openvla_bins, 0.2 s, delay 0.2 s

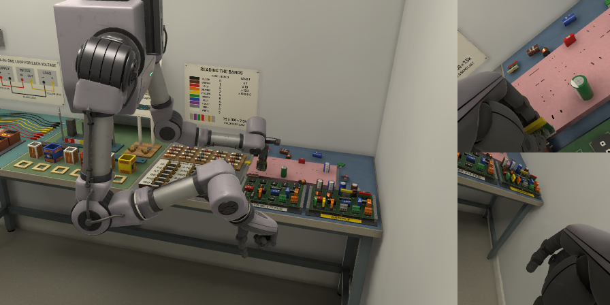R 64 243 1113, -3 91 42, 81 -23 54, 27, tips 15 18 124, 23 75 126, 5 43 74, -11 40 66, -27 37 59. L 132 50 1762, -3 91 42, -24 40 -88, 3, tips 14 -38 124, 21 -56 126, 5 -57 125, -12 -43 56, -28 -40 51. Base. Camera 844, 3 -91 -42

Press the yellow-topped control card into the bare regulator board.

128 128 128 128 128 128 70 128 128 128 128 128 128 128 128 128 128 128 128 128 128 128 143 138 101 129 128 128 0 128 128 128 128 128 128 128 128 128 128 128 128 128 128 128 128 128 128
